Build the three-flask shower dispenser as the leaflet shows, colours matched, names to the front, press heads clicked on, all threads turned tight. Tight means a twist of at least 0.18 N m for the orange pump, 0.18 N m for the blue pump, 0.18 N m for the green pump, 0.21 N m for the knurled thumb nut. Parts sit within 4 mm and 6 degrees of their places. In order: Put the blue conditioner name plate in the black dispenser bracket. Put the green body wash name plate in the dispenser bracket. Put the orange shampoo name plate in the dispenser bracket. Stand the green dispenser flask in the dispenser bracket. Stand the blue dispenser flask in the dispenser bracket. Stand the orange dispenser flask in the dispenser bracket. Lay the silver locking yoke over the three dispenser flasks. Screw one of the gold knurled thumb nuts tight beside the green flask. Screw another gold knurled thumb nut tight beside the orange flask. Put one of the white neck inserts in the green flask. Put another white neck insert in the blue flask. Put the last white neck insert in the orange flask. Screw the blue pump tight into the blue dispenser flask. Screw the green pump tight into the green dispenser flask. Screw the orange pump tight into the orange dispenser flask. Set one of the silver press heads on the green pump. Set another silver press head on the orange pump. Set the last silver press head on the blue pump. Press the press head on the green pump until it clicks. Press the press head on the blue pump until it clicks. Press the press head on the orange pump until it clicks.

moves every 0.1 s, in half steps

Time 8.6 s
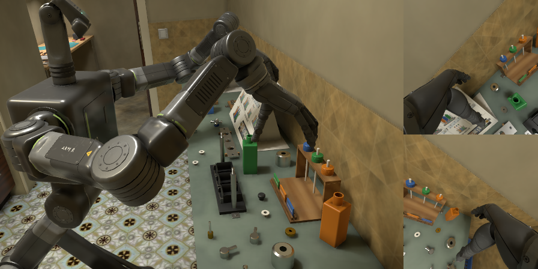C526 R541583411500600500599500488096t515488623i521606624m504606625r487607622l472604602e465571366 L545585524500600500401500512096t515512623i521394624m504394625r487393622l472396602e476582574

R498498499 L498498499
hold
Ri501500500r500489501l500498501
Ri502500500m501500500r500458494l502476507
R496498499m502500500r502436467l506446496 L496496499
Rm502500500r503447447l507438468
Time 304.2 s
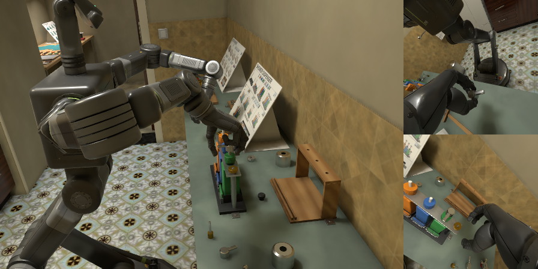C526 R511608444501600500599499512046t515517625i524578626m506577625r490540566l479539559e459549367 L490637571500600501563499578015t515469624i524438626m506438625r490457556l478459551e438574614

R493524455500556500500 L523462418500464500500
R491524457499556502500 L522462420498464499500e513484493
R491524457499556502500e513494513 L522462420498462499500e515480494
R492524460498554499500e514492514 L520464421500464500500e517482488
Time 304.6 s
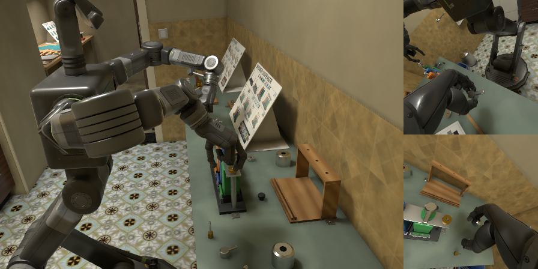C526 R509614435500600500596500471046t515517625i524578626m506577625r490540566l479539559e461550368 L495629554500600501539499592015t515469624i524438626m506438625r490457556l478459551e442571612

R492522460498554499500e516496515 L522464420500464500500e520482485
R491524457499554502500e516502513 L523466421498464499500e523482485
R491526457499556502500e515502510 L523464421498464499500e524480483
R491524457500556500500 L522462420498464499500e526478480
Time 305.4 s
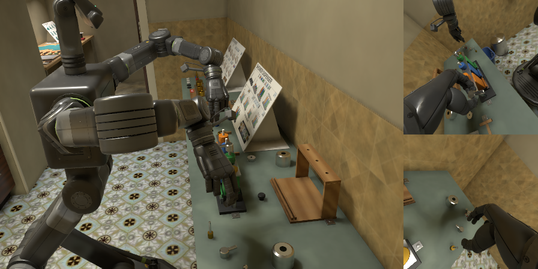C526 R506626417500600500543500410046t515517625i524578626m506577625r490540566l479539559e466552371 L505614519500600501486499599015t515469624i524438626m506438625r490457556l478459551e454560602

R491534464500554500500 L521466424498464499500
R492534465500556500500 L519466423498466499500
R494534469500556500500 L518474430500474500500
R493538474500556500500 L516484439500482500500
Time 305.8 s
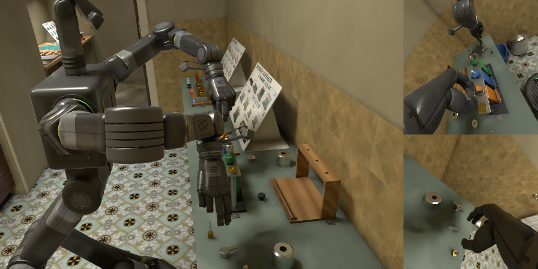C526 R505634410500600500502500400046t515517625i524578626m506577625r490540566l479539559e469557372 L510608503500600501465499594015t515469624i524438626m506438625r490457556l478459551e461550592

R495540478500552500500 L511496455500488500500e522474461
R495540483500550500500 L506506474
R494540488500544500500 L502510491
R496540492500536500500 L498508499498500499500
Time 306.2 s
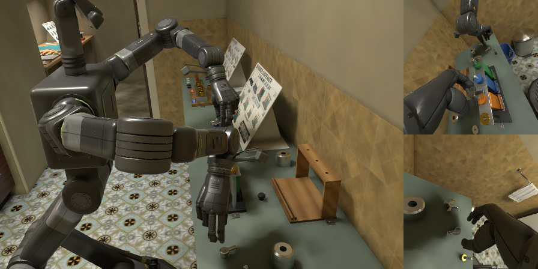C526 R504643406499600500467500405046t515517625i524578626m506577625r490540566l479539559e472563373 L512610497500600501461499592015t515469624i524438626m506438625r490457556l478459551e465547586

R497536495498524499500
R497530497498512499500 L497498503
R497518500500504500500
hold
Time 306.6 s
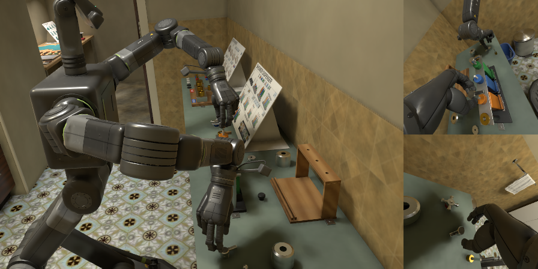C526 R504649405500600500459500409046t515517625i524578626m506577625r490540566l479539559e474567374 L511610497500600500462500592015t515469624i524438626m506438625r490457556l478459551e465547586

hold
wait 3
R497498503 L496498505
R499496504
hold
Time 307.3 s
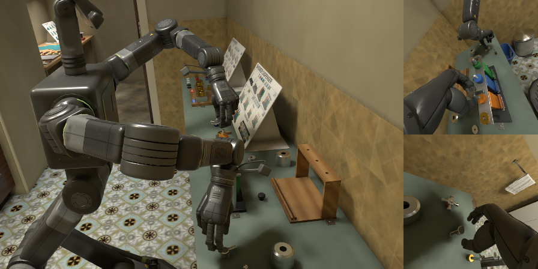C526 R504649406499600500459500409046t515517625i524578626m506577625r490540566l479539559e474567374 L511610498500600500461500592015t515469624i524438626m506438625r490457556l478459551e464548586

hold
hold
hold
R497498500
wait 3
L499500502
L500504500500502500500
L500508500498504499500t504474490i497517493r500499500
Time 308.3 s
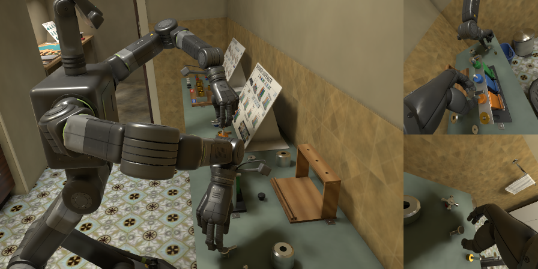C526 R504649406499600500459500409046t515517625i524578626m506577625r490540566l479539559e474567374 L511610498500600500462500592015t515469624i524438626m506438625r490457556l478459551e465548586

L499508502
L499508502
L497510500
L497510500
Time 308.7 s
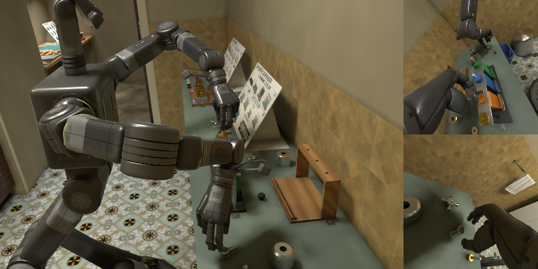C526 R504649406499600500459500409046t515517625i524578626m506577625r490540566l479539559e474567374 L512613498500600500463501593015t515469624i524439625m506439625r490457556l478459551e465550587

L499496502m499510496
hold
L499496502
hold
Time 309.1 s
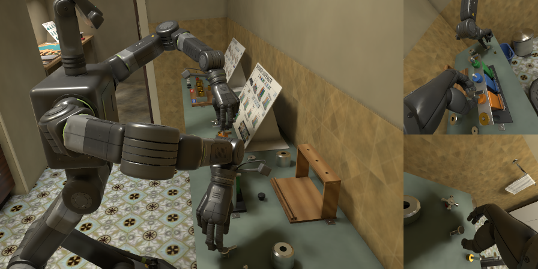C526 R504649406499600500459500409046t515517625i524578626m506577625r490540566l479539559e474567374 L512612498500600500463500593015t515469624i524439625m506439625r490457556l478459551e465550587

hold
hold
L496502502
L496508502
L496512502
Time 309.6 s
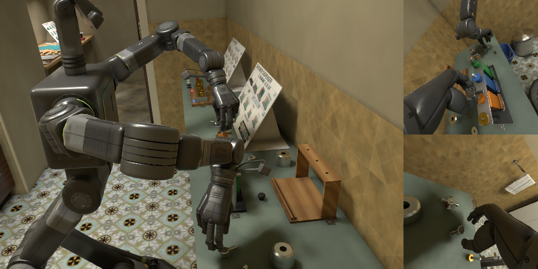C526 R504649406499600500459500409046t515517625i524578626m506577625r490540566l479539559e474567374 L512613498501600499463501593015t515469624i524439625m506439625r490457556l478459551e465550587

L497512503
L497510503
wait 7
L496504502t502485495i498509497m500505498
L496498502t500499500i500501500m500501500
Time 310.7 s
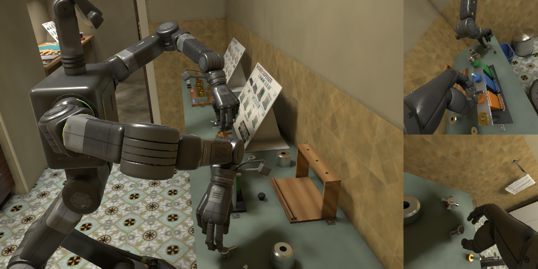C526 R504649406499600500459500409046t515517625i524578626m506577625r490540566l479539559e474567374 L512614498501600499463501593015t515469624i524439625m506439625r490457556l478459551e465550587

L497498500500500500500t500501500i500499500m500499500
Lt500501500i500499500m500498500
L496500502t500501500i500498500m500498500
Lt500502500i500497500m500497500
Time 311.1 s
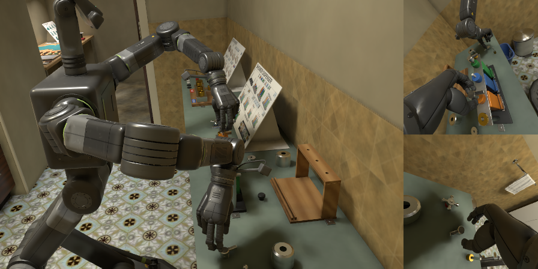C526 R504649406499600500459500409046t515517625i524578626m506577625r490540566l479539559e474567374 L512614498501600499463501593020t515472624i525437625m506437625r490457556l478459551e465550587

Lt500508500i500491500m500491500r500501502l500501501
Li499492500m500491500r500502506l501502505
Lt500505500r500501504l500501504
Lr500502506l501502504
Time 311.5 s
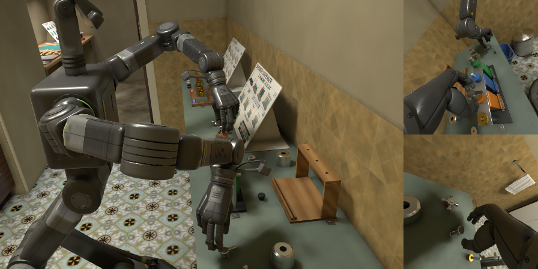C526 R504649406499600500459500409046t515517625i524578626m506577625r490540566l479539559e474567374 L511614498501600499463501593035t515479624i524428626m506428625r490459560l478460554e465550587

Lr500501505l501501504
Lm501500500
R501512498500494500500t500507500i500493500m500494500 L499492502l500499503
R508538496500484500500t500512500i500488500m500489500 L499484502r500500501l500500501
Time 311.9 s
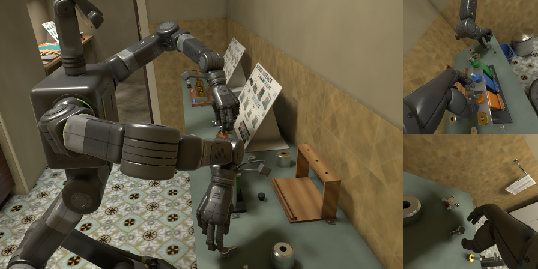C526 R504650405499600500461500408044t515518625i524576626m506576625r490540566l479539559e474567374 L511613498501600499463501593036t515479624i524428626m506427625r490459565l479461558e465550587

R509550495500482500500t500513500i500487500m500488500 L497476500l500500501
R505540497t500511500i500491500m500488500 L497468500
R500522500500498497500t500505500i500493500m500495500 L499464502
Rt500501500 L499464502e494484498
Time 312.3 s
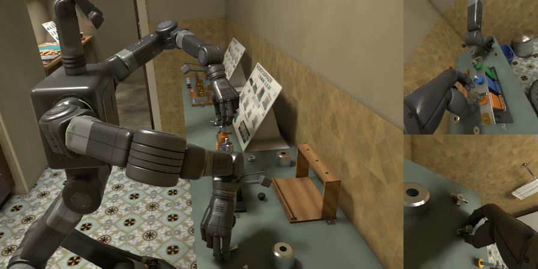C526 R506659405500600500468500405019t515530625i524564626m506563626r490540566l479539559e476571376 L512607498501600499463501593036t515479624i524428626m507427625r490460566l478461559e464548587

Rt501510497i499494498m500497498r500500499l500500499 L497470500
Rt502520493i498490496m499492496r500500497l500500497 L497478500
Rt502519494i498492497m499493497 L497486500
Rt502517494i498491497r500500497
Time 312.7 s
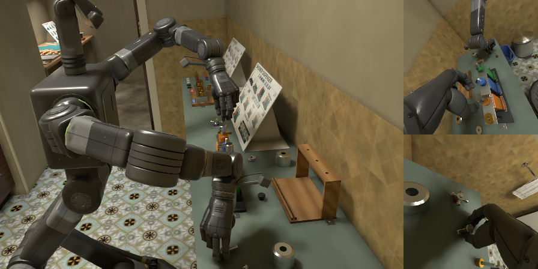C526 R506659405500600500468500405016t514532624i524563626m506563625r490540564l479540557e476571376 L511602498501600499463501593036t515479624i524428626m507427625r490460566l478461559e463546587

Rt503517494i498490497m500492497r500500497l501501498
R497498500l501501498
Ri498489496r500500497l501501498
Rr500500497l500500498
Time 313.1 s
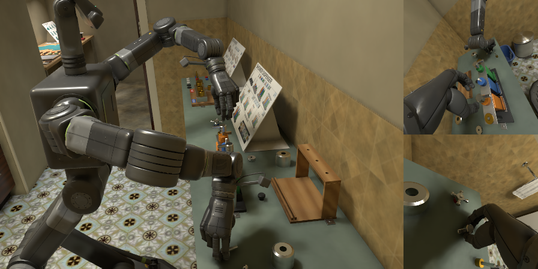C526 R506659405500600500468500405016t515532624i524563626m506562625r490540561l479540555e475571376 L511602498501600499463501593036t515479624i524428626m507427625r490460566l478461559e463546587

hold
Rt502518494i498490497m500493497r500501497l500500498
hold
R499488502500498500500 L492496506
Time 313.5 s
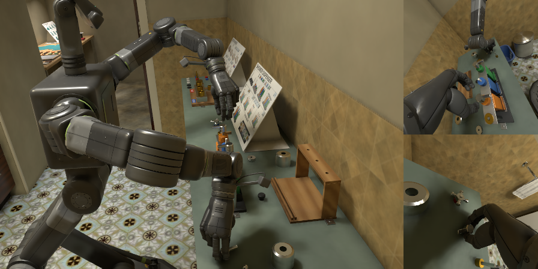C526 R506659405500600500468500405016t515532624i524562625m506562625r490541558l479541552e475571376 L511602498501600499463501593036t515479624i524428626m507427625r490460566l478461559e463546587

R499470502r500501499l500501499 L479496516
R499450502500490500500 L463494529
R497434500500478500500 L452492540
R497428503500464500500r499501499 L444492547e453496542
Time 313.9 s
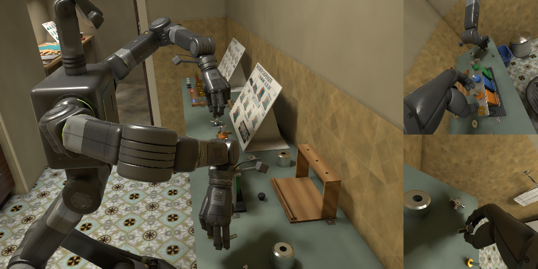C526 R506648405500600500480500402016t515532624i524563626m506562625r490542557l478542551e473567373 L503601504501600499463501593036t515479624i524428626m507427625r490460566l478461559e458546593

R497426503500454500500 L440492552502500501500
R499428507500448500500t503520493i498488496m500492497e468458479 L442492549
R500430513498444499500t503523491i498487495m500491496r500501499 L452494540
R501434521498444499500t503526489i497485494m500489495 L463496529
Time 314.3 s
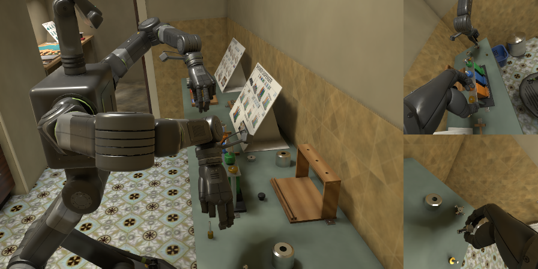C526 R506633407500600500520500402015t515532624i524562625m506562625r490543556l478542551e466558368 L492600514501600500463501593036t515479624i524428626m507427625r490460566l478461559e446547603

R501436527499446502500t503525490 L476498519
R502440535499446502500i497486495 L487496510
R504446542500446500500
R504450549500446500500
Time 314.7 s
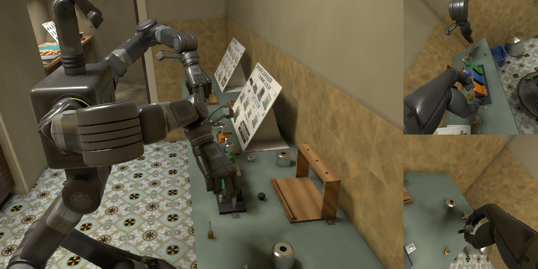C526 R507620415500600500557500418015t514532624i524562625m507562625r490543556l478542551e461554366 L490600516500600500463500593036t515479624i524428626m507427625r490460566l478461559e443548606

R504456555500446500500
R505462561501444498500e495478506
R505468563502444501500 L499500502
R504472565502446501500
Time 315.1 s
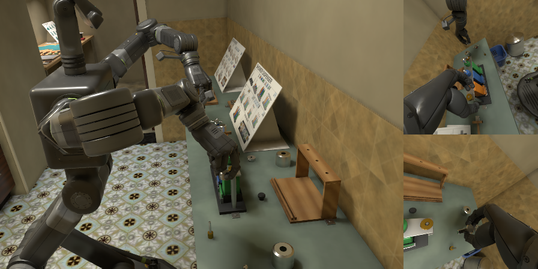C526 R508613428500600500586500448015t514532624i524562625m507562625r490543556l478542551e460549368 L490600516500600500463500593036t515479624i524428626m507427625r490460566l478461559e443548606

R504472565500446500500
R505474563501446498500
R504474565501446498500
R505474563500446500500e505488509
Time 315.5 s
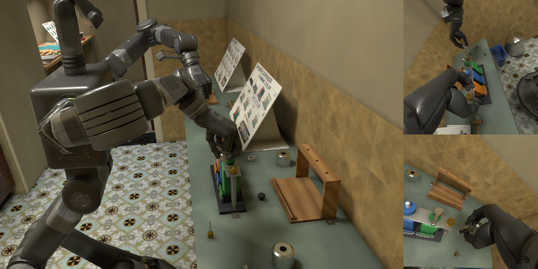C526 R509607442500600499599500487015t514532624i524562625m507562625r490543556l478542551e462547370 L490600516500600500463500593036t515479624i524428626m507427625r490460566l478461559e443548606

R505472563502446501500e506488512
R504472565502446501500e508492512
R504472565503444500500e511496514
R504474565501444498500
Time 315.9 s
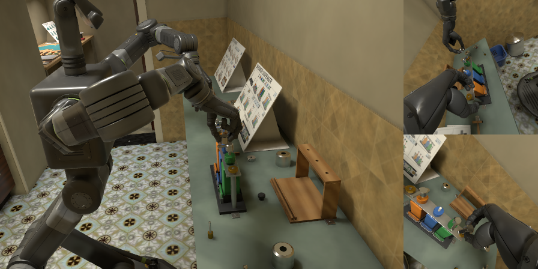C526 R510602455500600500597500523015t514532624i524562625m507562625r490543556l478542551e464545373 L490600516500600500463500593036t515479624i524428626m507427625r490460566l478461559e443548606

R504476565501446498500
R505480566500446500500
R505486566502446501500
R505500563502446501500
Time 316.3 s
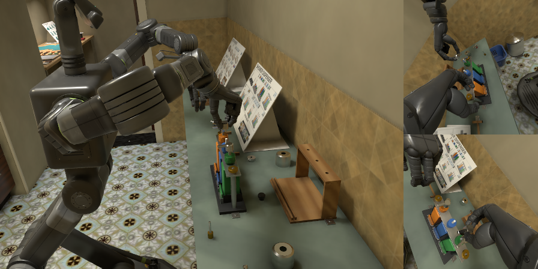C526 R512598469500600500580500560015t514532624i524562625m507562625r490543556l478542551e470545379 L490600516500600500463500593036t515479624i524428626m507427625r490460566l478461559e443548606

R504518558501450498500e533516529
R503534547501458498500
R500544528500470500500
R499544514500482500500
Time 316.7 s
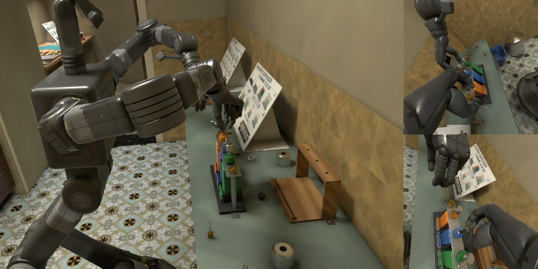C526 R513605480500600500558500582015t514532624i524562625m507562625r490543556l478542551e476550384 L490600516500600500463500593036t515479624i524428626m507427625r490460566l478461559e443548606

R499532504
R497516500501498498500
hold
R497500497
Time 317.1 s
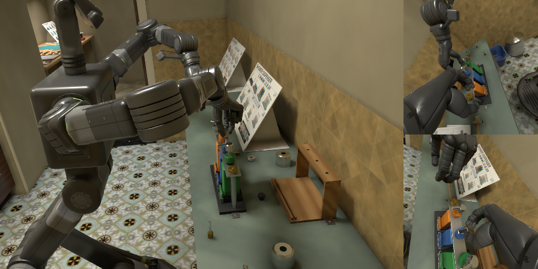C526 R513610480500600500555500584015t514532624i524562625m507562625r490543556l478542551e478552385 L490600516500600500463500593036t515479624i524428626m507427625r490460566l478461559e443548606

hold
hold
hold
Rt505525490m499489495
R500498497 L497498497
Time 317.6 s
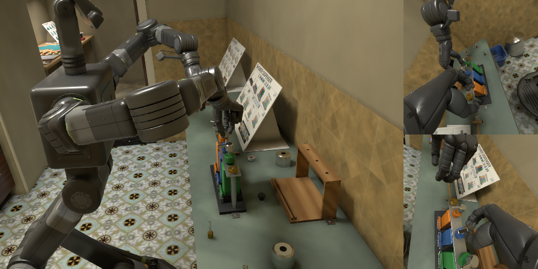C526 R513610480500600500555500584015t515532624i524562625m506562625r490543556l478542551e478552385 L490600516500600500463500593036t515479624i524428626m507427625r490460566l478461559e443548606

hold
hold
Rt502518494i498489496m500493497l500500499
Rt502517494
L498498499
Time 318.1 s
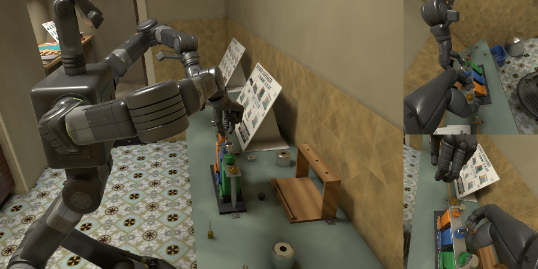C526 R513610480500600500555500583015t515532624i524563625m506562624r490543556l478542551e478553384 L490600516500600500463500593036t515479624i524428626m507427625r490460566l478461559e443548606

hold
hold
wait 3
R497500497500504500500
R498504496501506498500
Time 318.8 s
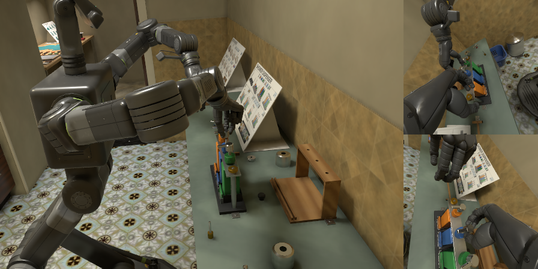C526 R513610480500600500557500582016t515532624i524563625m506562624r490543555l478542550e478552384 L490600516500600500463500593036t515479624i524428626m507427625r490460566l478461559e443548606

R500508497501506498500
R498510499
R497510500
R497510500
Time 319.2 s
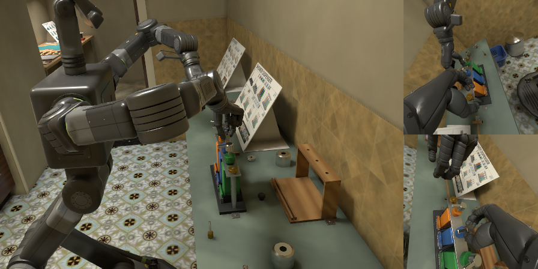C526 R513613480501600501558499581016t515532624i524562625m506562624r490543555l478542550e478553384 L490600516500600500463500593036t515479624i524428626m507427625r490460566l478461559e443548606

hold
R498498499t502520493i498488496
R498496499t502521492m500492497
hold
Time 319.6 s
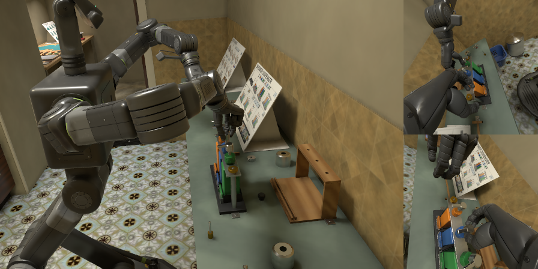C526 R513613480501600500558499581015t515532624i524562625m506562624r490543555l478542550e478553384 L490600516500600500463500593036t515479624i524428626m507427625r490460566l478461559e443548606

hold
hold
hold
R497504497
R497508497
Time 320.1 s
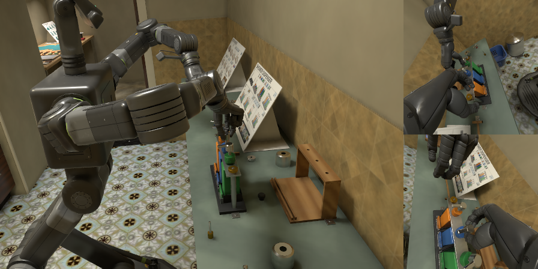C526 R513613480501600500558499581015t515532623i524562625m506562624r490543555l478542550e478554384 L490600516500600500463500593036t515479624i524428626m507427625r490460566l478461559e443548606

R497512497t503522492i497487495m499491496
R498514499t504525491i497485495m499489496
hold
hold
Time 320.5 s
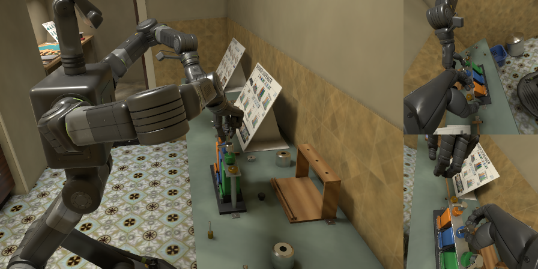C526 R513614480501600501558498581015t514532623i524562625m506562624r490543555l478542550e478554384 L490600516500600500463500593036t515479624i524428626m507427625r490460566l478461559e443548606

Rm500490496
hold
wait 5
R497504497500500500500t503520493i498488496m500492497
R497500497t501508498i499495499m500497499
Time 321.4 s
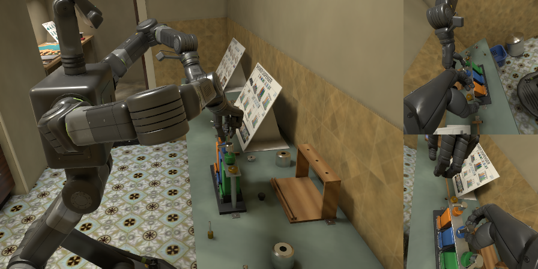C526 R513614480501600501558498581015t514532624i524562625m506562624r490543555l478542550e478554384 L490600516500600500463500593036t515479624i524428626m507427625r490460566l478461559e443548606

R498498499t500499500i500501500m500501500
R498500499t500499500i500501500m500501500
Rt500498500i500502500m500502500
Rt500498500i500502500m500502500
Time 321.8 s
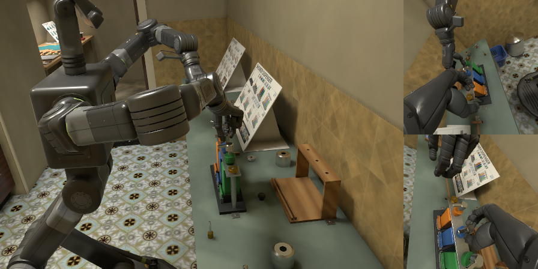C526 R513614480501600501558499581020t514529624i524564626m506564625r490543555l478542550e478554384 L490600516500600500463500593036t515479624i524428626m507427625r490460566l478461559e443548606

Rt500495500i500505500m500505500r500499501l500500501
Rt501492500i500507499m500508500r500498504l501498503
Ri500506500r500497505l501498505
Rr500499506l501499503
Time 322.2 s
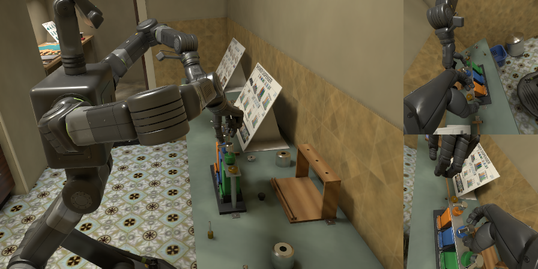C526 R513614480501600501558499581034t515522624i524571625m506572625r490541560l478540554e478554384 L490600516500600500463500593036t515479624i524428626m507427625r490460566l478461559e443548606

Rm501501501l501499505
Rr500500502
R498488499r500500502l500499504 L503494503
R498470499t500500501r500500502l500500502 L517484511
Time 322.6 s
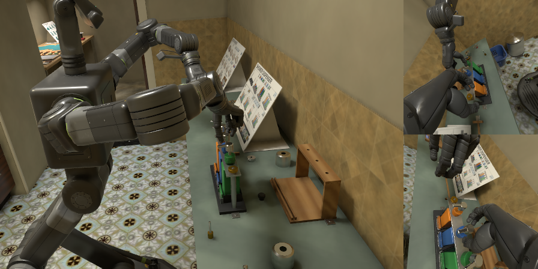C526 R513613480501600501558499581036t515521624i524572625m507572626r490541563l479539558e478554384 L490600516500600500463500593036t515479624i524428626m507427625r490460566l478461559e443548606

R500460497503508497500r500500502 L532472521
R499462494508522494500r500500502 L548462529
R502468488514536489500 L557456534
R505476481515546484500 L563452536e514494489
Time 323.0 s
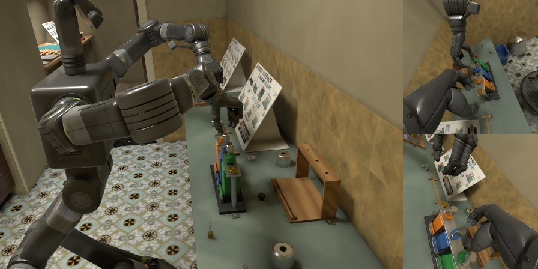C526 R514606479506600506569491572036t515521625i524572625m507572626r490541565l478539559e475551382 L500593522500600500463500593036t515479624i524428626m507427625r490460566l478461559e445549605

R509480476514552483500 L562452538e515488484
R511484473515552481500 L552458532
R511490473514552480500 L539468524
R511494473511554478500 L526478516
